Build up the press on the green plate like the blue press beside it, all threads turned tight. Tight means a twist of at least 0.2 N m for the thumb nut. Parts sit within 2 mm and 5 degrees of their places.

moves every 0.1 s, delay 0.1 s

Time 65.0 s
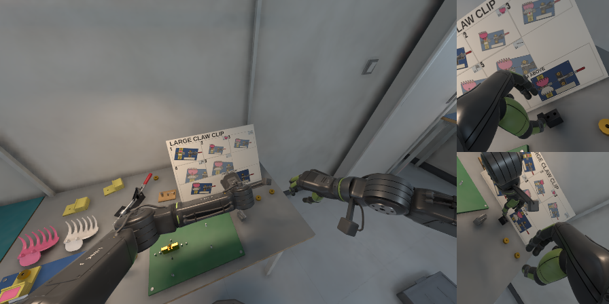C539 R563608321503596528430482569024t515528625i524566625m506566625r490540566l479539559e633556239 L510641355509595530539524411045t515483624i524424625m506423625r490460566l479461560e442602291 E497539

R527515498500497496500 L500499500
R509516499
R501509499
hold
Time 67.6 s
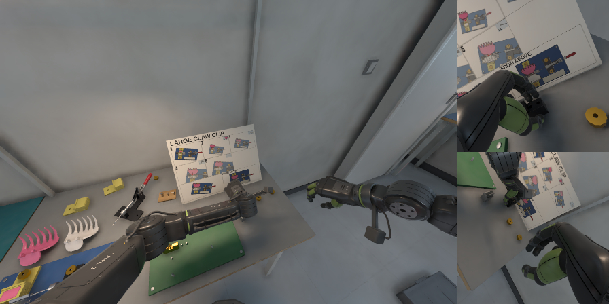C539 R577615321507596529425486565024t515528625i524566625m506566625r490540566l479539559e633552232 L514653355509595530540524412032t515476624i524430625m506429625r490460566l478461560e448605288 E497539

Li500505500
Lt500497500i500505500m500504500
Lt500497500m500504500
Li500505500m500504500
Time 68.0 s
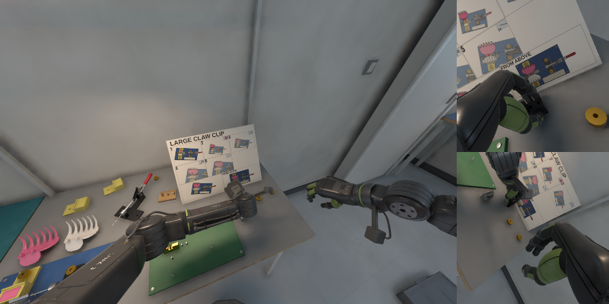C539 R577615321507596528425486565024t515528625i524566625m506566625r490540566l479539559e633552232 L514653355509595530540524412021t515472624i524436625m506435625r490460566l478461560e448605288 E497539

Lt500502500i499500500m500504500
Lt500499500i500502500m500501500
Lt500493499i499503499m500501499r500500498l501500499
Lt501489497i499506498m500504498r500500497l501500497
L499496499t501489497i499506498
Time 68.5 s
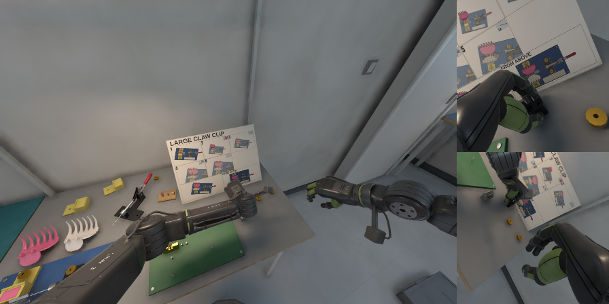C539 R577615321507596528425486565024t515528625i524566625m506566625r490540566l479539559e633552232 L513653355509595530541524412019t515471624i524437626m506437625r490460565l479461559e448605288 E497539

L499488499t501489497i499507498m500506498r500500497l501500497
L498476498500501500500r500500497l501500497
L495460495500506502500r500500497
L488454491500513505500r500500497l500500498e470482512
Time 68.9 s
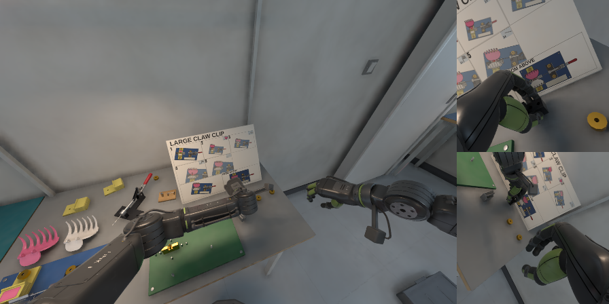C539 R577615320507596528425486565024t515528625i524566625m506566625r490540566l479539559e633552232 L513647355509595530539524411017t515471624i523438625m506439625r490460561l479461555e446604289 E497539

L477464482500526508500r500500497l500500498e448480508
L467478474499537512500e430478500
L463487470499542513500r500499498l500499498e426475492
L463491469498542512500e430469487
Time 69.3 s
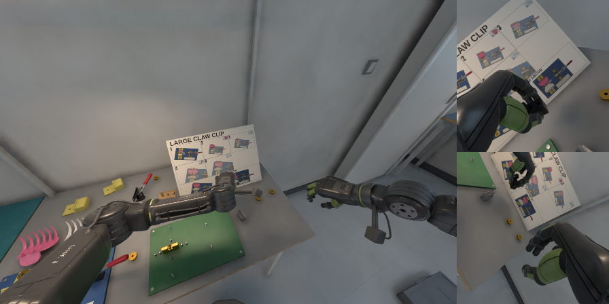C539 R577615320507596529425486565024t515528625i524566625m506566625r490540566l479539559e633552232 L502633347508596526495527404017t515471624i523438625m506439625r491460558l479461553e425596292 E497539

L464492469498543512500e435462483
L465492470498543511500t501488497r499499499l500499499e443456481
L466494471497542510500
L467495472496540509500
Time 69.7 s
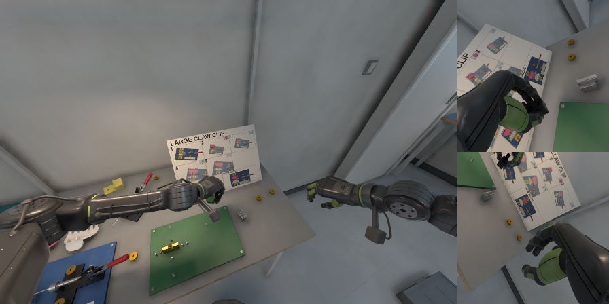C539 R577615321507596529425486565024t515528625i524566625m506566625r490540566l479539559e634552232 L490631335505598521442520421017t515471624i523438625m506439625r490459557l479459552e398581285 E497539

L471496477495535507500r500498499l500499499
L476496481495530505500
L477497483495527505500
L477499483495526504500
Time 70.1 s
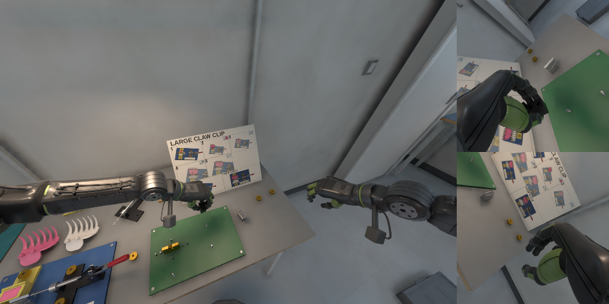C539 R577615321507596528425486565024t515528625i524566625m506566625r490540566l479539559e634552232 L476630324503599512406507465017t515471624i523438625m506439625r490457556l478458551e387563279 E497539

L477501483494527504500e492504491
L477501482493528504500e496512494
L474502478491532504500e499509498
R499498499 L469503475489538503500
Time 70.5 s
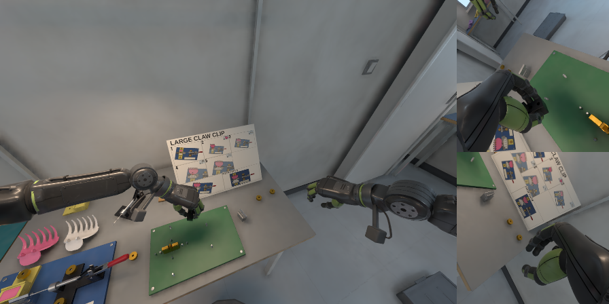C539 R577614321507596529425486565024t515528625i524566625m506566625r490540566l479539559e634552232 L466630316499600503400499506017t515471624i523438625m506439625r490457556l478458551e384562276 E497539

L467505474487541502500
L466506473486542501500
L466507473485542500500e513507513
L466507473484542498500e515505515
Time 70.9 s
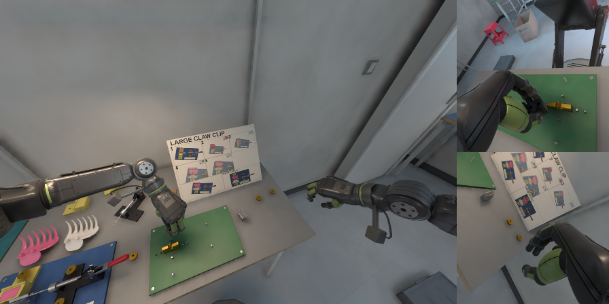C539 R577614321507596528425486565024t515528625i524566625m506566625r490540566l479539559e634552232 L454632306495599489417502555017t515471624i523438625m506439625r490457556l478458551e386565278 E497539

L468512475485539497500e515506514
L471520478487534496500e514510512
L481523485491522498500
L491521493496509500500
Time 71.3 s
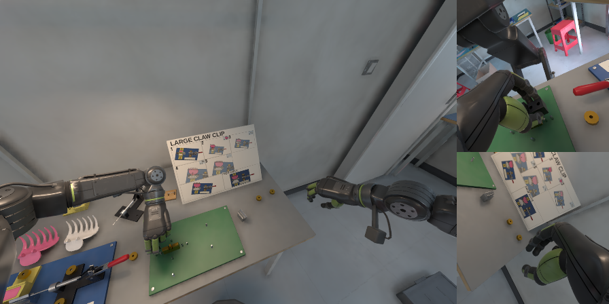C539 R577615321507596528425486565024t515528625i524566625m506566625r490540566l479539559e634552232 L439639294489595472464522591017t515471624i523438625m506439625r490457556l478458551e391568283 E497539

L497513498
L499507499
hold
L500499499500500500500
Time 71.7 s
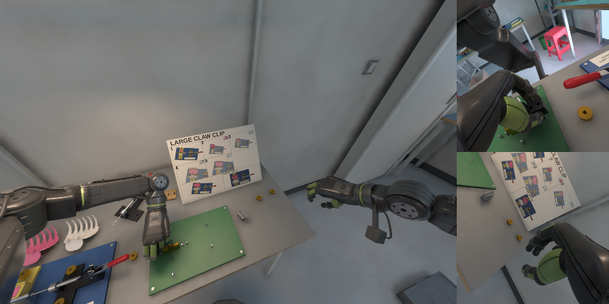C539 R577614321507596529425486565024t515528625i524566625m506566625r490540566l479539559e634552232 L438645293488595471467524591017t515471624i523438625m506439625r490457556l478458551e393572284 E497539

hold
hold
L503500501503500499500
L505501503506499498500
L504502502
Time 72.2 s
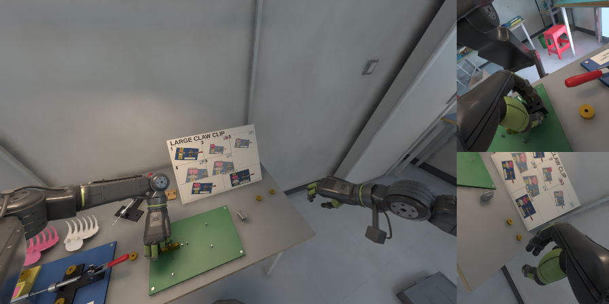C539 R577614321507596528425486565024t515528625i524566625m506566625r490540566l479539559e634552232 L439645294489596473468522592017t515471624i523438625m506439625r490457556l478458551e393572284 E497539

L501502500
L500502499
L499503499
L499505499
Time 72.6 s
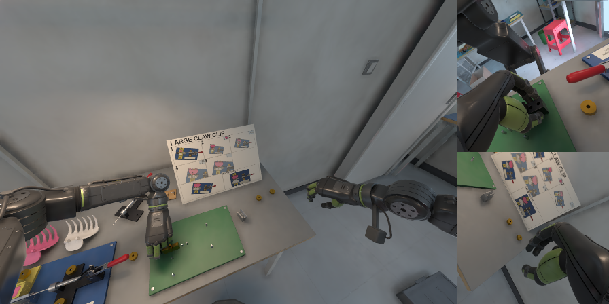C539 R577614321507596528425486565024t515528625i524566625m506566625r490540566l479539559e634552232 L440646295490596475467520592017t515471624i523438625m506439625r490457556l478458551e393572284 E497539

L500506499
L500506499
L499506499
L499504499
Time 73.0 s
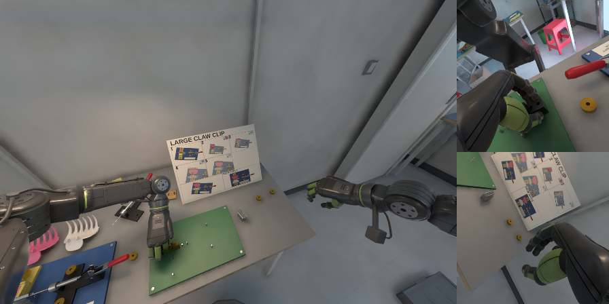C539 R577614321507596529425486565024t515528625i524566625m506566625r490540566l479539559e634552232 L440649295490596475467520592017t515471624i523438625m506439625r490457556l478458551e394574284 E497539

L499503499
hold
hold
hold
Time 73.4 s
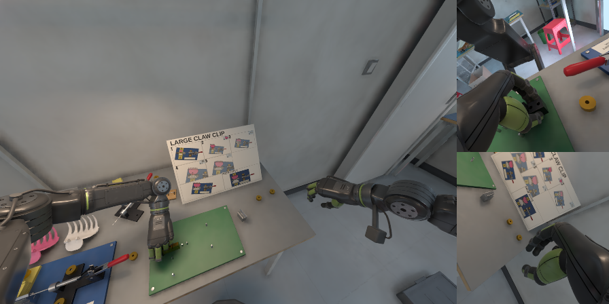C539 R577614321507596528425486565024t515528625i524566625m506566625r490540566l479539559e634552232 L440651294490596475467520592017t515471624i523438625m506439625r490457556l478458551e394575284 E497539

E504508
E514530
Lt502488497i500505499m499504499 E526555
E532568
E527558
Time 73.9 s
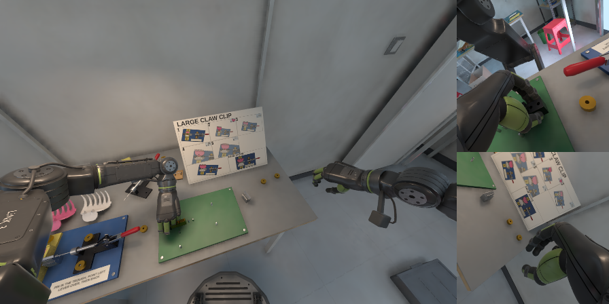C545 R581612318509596528429486569024t515528625i524566625m506566625r490540566l479539559e634549227 L443648298489596476471520594017t515470624i524438625m506438625r490457556l478458551e397572290 E500544

hold
hold
hold
hold
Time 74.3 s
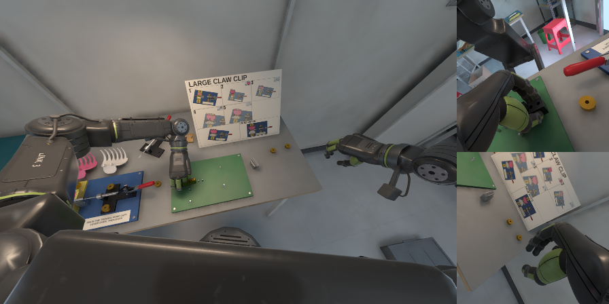C556 R590607313511596527435486575024t515528625i524566625m506566625r490540566l479539559e634545217 L450643306487596477480520596017t516470624i524438626m506438625r490457556l478458551e404568302 E505556

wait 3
Lt501494498i499503499m500502499
Lt500499500i500501500m500501500
Lt500502500i500498500m500498500
Lt500504500i500495500m500496500
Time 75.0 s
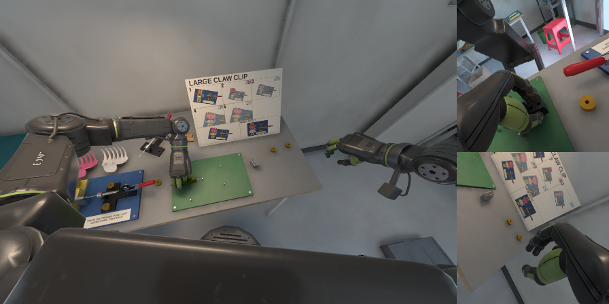C556 R590607313511596527435486575024t515528625i524566625m506566625r490540566l479539559e634545217 L450643306487596477480520596019t515471624i524437626m506438626r490457556l478458551e404568302 E505556

Lt500510500i500488500m500488500r500501502l500501501
Lt500512500i500487500m500487500r500503503l501503503
Lt500508500r500502506l500501504
Lr500501504l500501503
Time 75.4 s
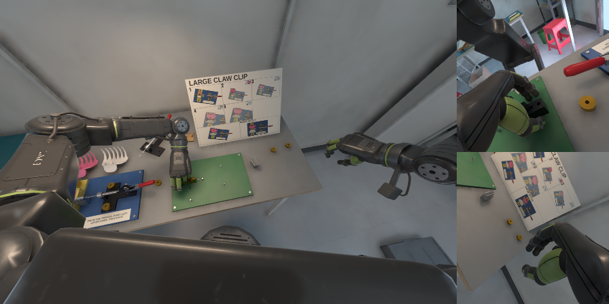C556 R590607313511596527435486575024t515528625i524566625m506566625r490540566l479539559e634545217 L450643306487596477480520596038t515480625i524427626m506427626r490459558l478459552e404568302 E505556

Li500499500l501501506
Lm501500500r500500502
L499495499r500500502
L499487499r500500502
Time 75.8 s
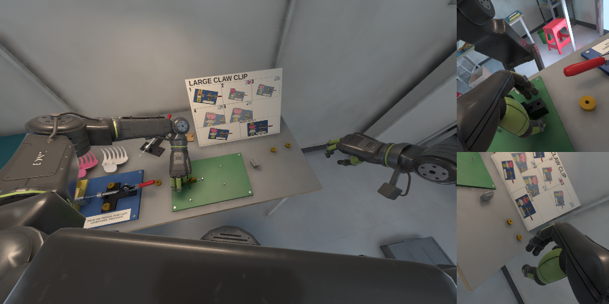C556 R590607313511596527435486575024t515528625i524566625m506566625r490540566l479539559e634545217 L450643306487596477480520596045t515483624i524423626m506423626r490460563l479461559e404568302 E505556

L505476501503496499500r500500502e493485499
L515465504507490499500r500500502e490478498
L529466506512481497500r500500502e486480494
L542477509517471495500e486487492
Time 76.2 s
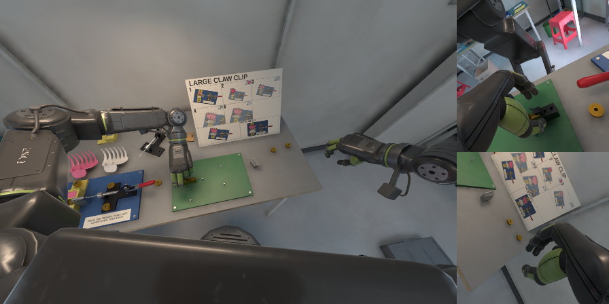C556 R590607313511596527435486575024t515528625i524566625m506566625r490540566l479539559e634545217 L453634307489598481474516595045t515483624i524423626m507423626r490460565l479461559e401562301 E505556

L550486511519464492500e486494490
L553490513519462489500e488495491
L553493514516462488500
L552496514513463487500
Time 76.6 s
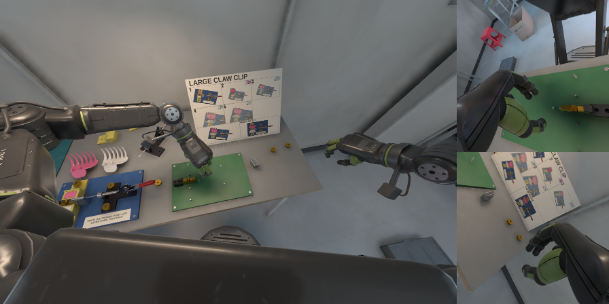C556 R590607313511596527435486575024t515528625i524566625m506566625r490540566l479539559e634545217 L474627313502600505432498573045t515483624i524423626m507423626r490460566l479461559e395558298 E505556

L551498513510465487500
L545500511506470489500
L542502510503473490500e516519509
L542505510502473491500e520540505
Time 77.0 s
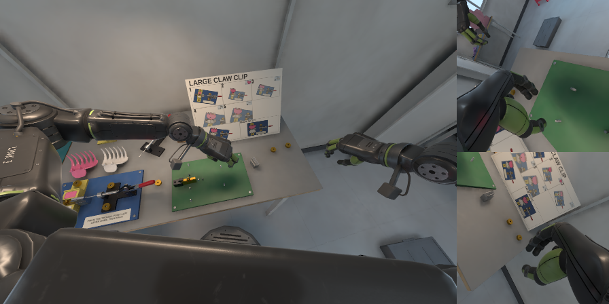C556 R590607313511596527435486575024t515528625i524566625m506566625r490540566l479539559e634545218 L498626320511597523404505526045t515483624i524423626m507423626r490460566l479461559e398558300 E505556

L545507512500470491500e528555502
L548508514499467491500e538561500
L550509515499466490500e548560497
L547508514500469491500
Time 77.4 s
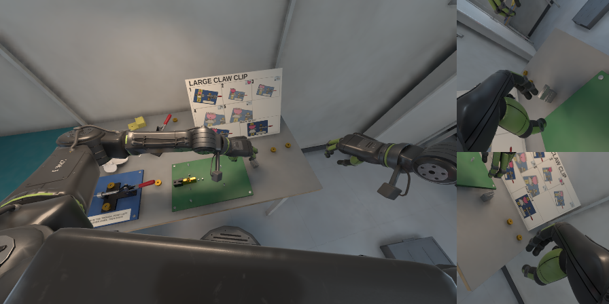C556 R590607313511596527435486575024t515528625i524566625m506566625r490540566l479539559e634545217 L515628324512596526402515488045t515483624i524423626m507423626r490460566l479461559e410579302 E505556

L531508509500478494500
L515508504500488497500
L505505501500495498500
L501502500501498499500
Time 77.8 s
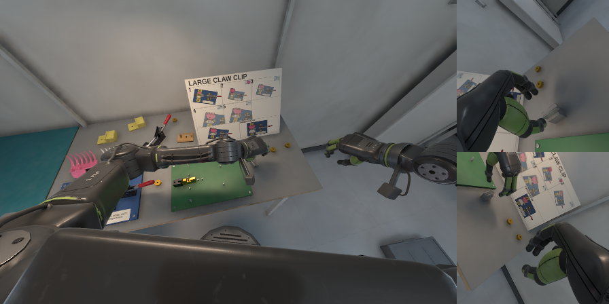C556 R589607313511596527435486575024t515528625i524566625m506566625r490540566l479539559e633545218 L530632329511595529413523456045t515483624i524423626m507423626r490460566l479461559e425594300 E505556

hold
hold
L500506500t500498500i500504500m500503500
L500514500t500495500i500507500m500506500
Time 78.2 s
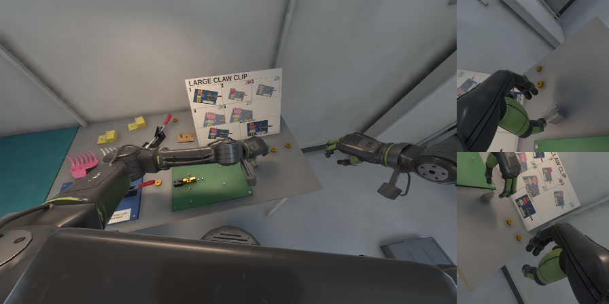C556 R589607313511596527435486575024t515528625i524566625m506566625r490540566l479539559e633545218 L530632329512595529414524456045t515483624i524423626m507423626r490460566l479461559e427595299 E505556

L500522500500501500500
L499526500t500499500i500502500m500501500
L499523500t500495499i499503499m500503499r500500499
L499517499t500498500i500500499m500501500r500500501
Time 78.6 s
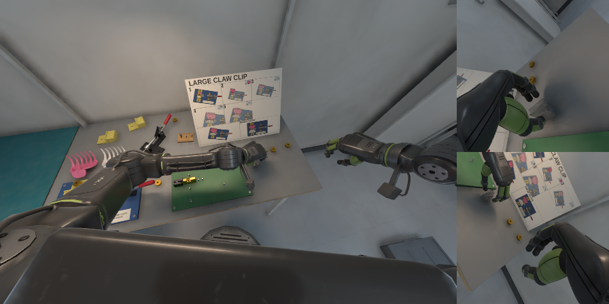C556 R589607313511596527435486575024t515528625i524566625m506566625r490540566l479539559e633545218 L531643329512595529413524456036t515479624i524429626m507428626r490460566l479461559e427599296 E505556

L499508499t500497499i500502499m500503499r499500500
Lt499500500i500499500m500499500r500500501
Lm500499500
hold
Lt500497500i500504500m500504500
hold
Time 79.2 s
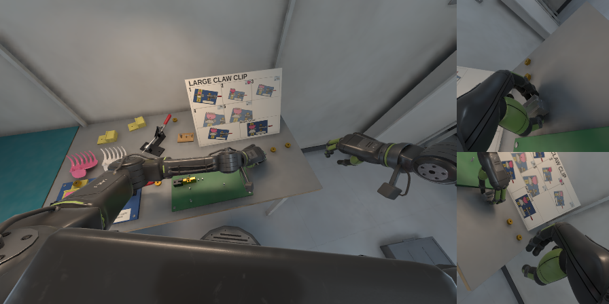C556 R589607313511596527435486575024t515528625i524566625m506566625r490540566l479539559e633545218 L531646329512595529413524456032t515477624i524430625m507429625r490460566l479461559e427601295 E505556

Lt500496500i500504500m500505500
Li500504500m500505500
Lt500502500i500504500m500505500
Li500504500m500505500
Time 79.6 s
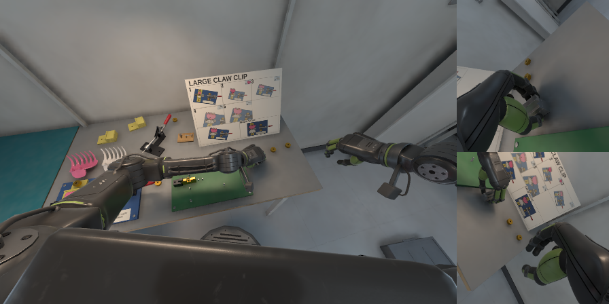C556 R589607313511596527435486575024t515528625i524566625m506566625r490540566l479539559e633545218 L531646329512595529413524456025t515474624i524434625m507434625r490460566l479461559e427601295 E505556

Lt500502500i500504500m500505500
Li500504500m500505500
Li500504500m499500500
Li500504500
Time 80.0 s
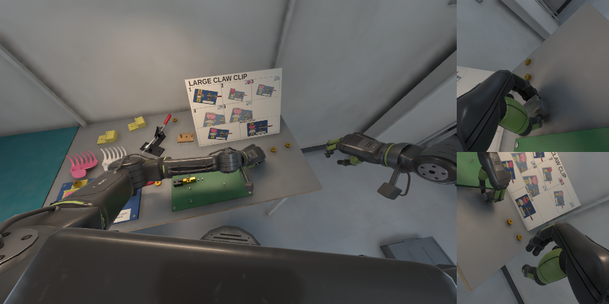C556 R589607313511596527435486575024t515528625i524566625m506566625r490540566l479539559e633545218 L531646330512595529413524456021t515476624i524440625m507440626r490460566l479461559e427601295 E505556

Li500505500
Lt500497500i500501500m500502500
Lt501492499i499502499m500505499r500500498l500499499
Lt501487498i499503498m500506498r500500497l500500497
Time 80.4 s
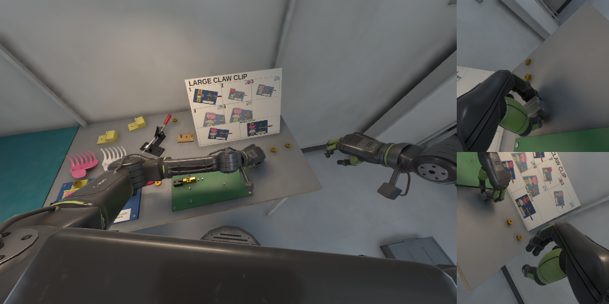C556 R589607313511596527435486575024t515528625i524566625m506566625r490540566l479539559e633545218 L531646330512595529413524456020t515477624i524443626m506440625r490460566l479461559e427601295 E505556

L499497499i499505498
L499490499t501488497i499507498m500507497r500500497l501500497
L497480499500502500500r500500497
L488467496500510502500r500500497l501499498e484470518
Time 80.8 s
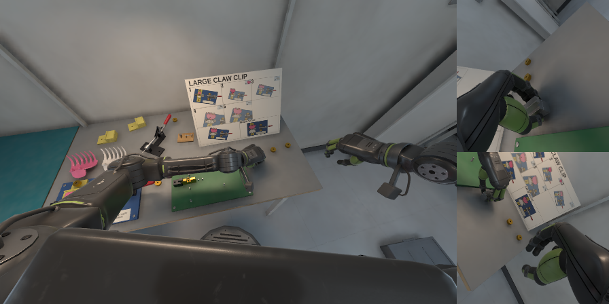C556 R589607313511596527435486575024t515528625i524566625m506566625r490540566l479539559e633545218 L530645329512595529413524456017t515474624i524442625m506441625r490460563l479461556e427600295 E505556

L477462492499520505500r500500497l500500498
L470471490499527506500
L467484489499529505500t501487497r500500497l500500498
L467491489499529505500
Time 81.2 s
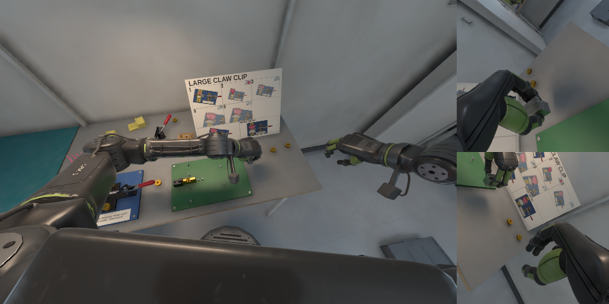C556 R589607313511596527435486575024t515528625i524566625m506566625r490540566l479539559e633545217 L523632327513596526404518480017t515474624i524443625m506442625r491460560l479461554e417584303 E505556

L469493489498528504500
L471494491498526503500i499505498r499499499l500499499
L472495492498525502500e488488496
L469497491498528502500e486513488
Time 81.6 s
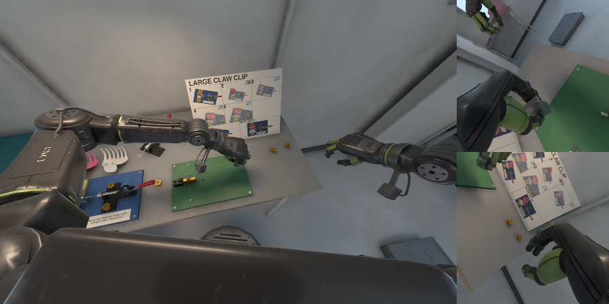C556 R590607313511596527435486575024t515528625i524566625m506566625r490540566l479539559e634545217 L510630322516597519403512519017t515475624i524443625m506442625r490460558l479460552e407565305 E505556

L464499488497534502500r500499499l500499499e489525486
L458501486495539501500
L456504486494541498500
L455506486493542496500t500487497r500498499
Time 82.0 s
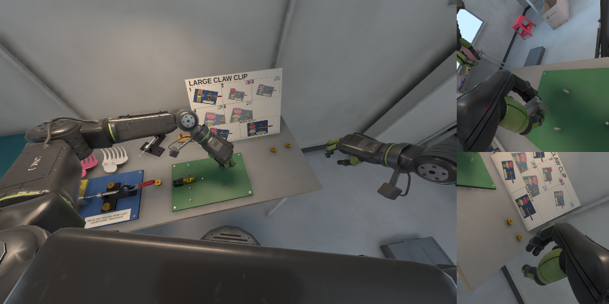C556 R590607313511596527435486575024t515528625i524566625m506566625r490540566l479539559e634545217 L495629317520598506423512562017t515474624i524443625m506442625r490459557l478459551e403571300 E505556

L455508486494542495500
L461510488495537494500e509505504
L476514492496523496500e509504504
L489515496498510499500
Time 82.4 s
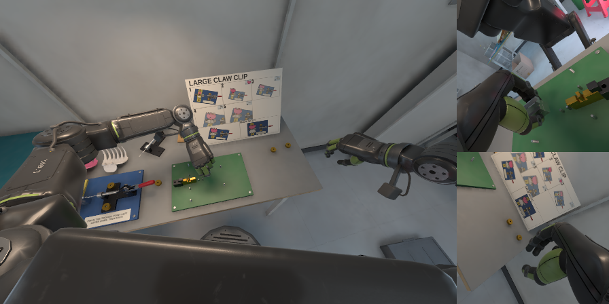C556 R590607313511596527435486575024t515528625i524566625m506566625r490540566l479539559e634545217 L477633311526595485471522593017t515474624i524443625m506442625r490457556l478459551e404574300 E505556

L496510498
L498504499500501501500
hold
hold
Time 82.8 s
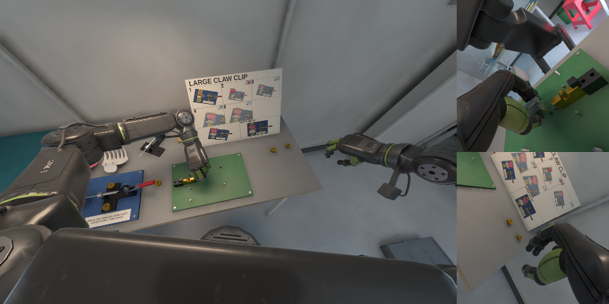C556 R590607313511596527435486575024t515528625i524566625m506566625r490540566l479539559e634545217 L475638310525595481480524595017t515474624i524443625m506442625r490457556l478459551e406576300 E505556

hold
L494500496504499501500
L491502493508499502500
L492502494506499502500
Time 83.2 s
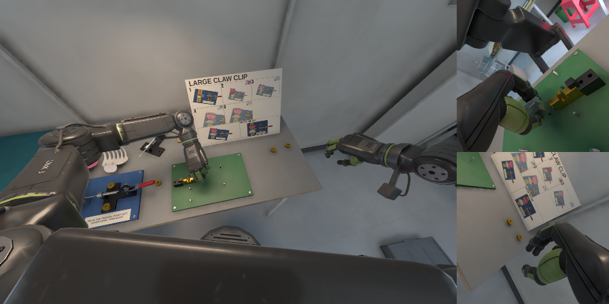C556 R590607313511596527435486575024t515528625i524566625m506566625r490540566l479539559e634545217 L473638310524596485479520596017t515474624i524443625m506442625r490457556l478459551e404576300 E505556

L496502497
L499503499
L500503500
L500504500
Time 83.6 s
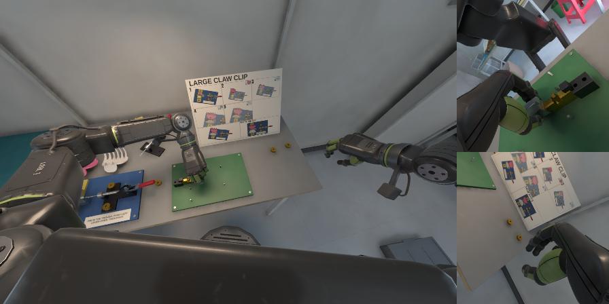C556 R590607313511596527435486575024t515528625i524566625m506566625r490540566l479539559e634545217 L472640309523597488479517596017t515474624i524443625m506442625r490457556l478459551e402575298 E505556

L499505499
L499506499
L499506499
L499504499
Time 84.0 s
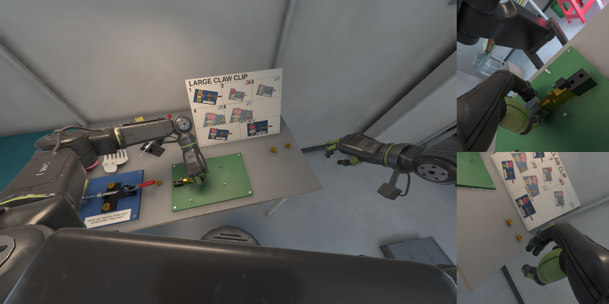C556 R590607313511596527435486575024t515528625i524566625m506566625r490540566l479539559e634545217 L472643309523597488479517596017t515474624i524443625m506442625r490457556l478459551e403577298 E505556

L499502499
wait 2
L499500499t500490498i499503499m500504499
Lt500497500i500501500m500501500
Lt500501500i500499500m500499500
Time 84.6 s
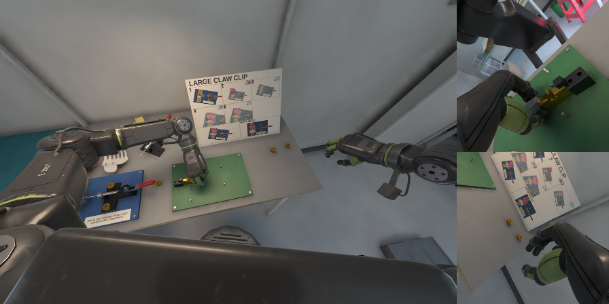C556 R590607313511596527435486575024t515528625i524566625m506566625r490540566l479539559e634545217 L472644309523597488479517596017t515474624i524443625m506442625r490457556l478459551e403577298 E505556

Lt500503500i500497500m500497500
Lt500505500i500495500m500495500
Lt501516500i500479500m500480500r500502504l500500503
Lt501525499i500472500m500473500r500501503l500501503
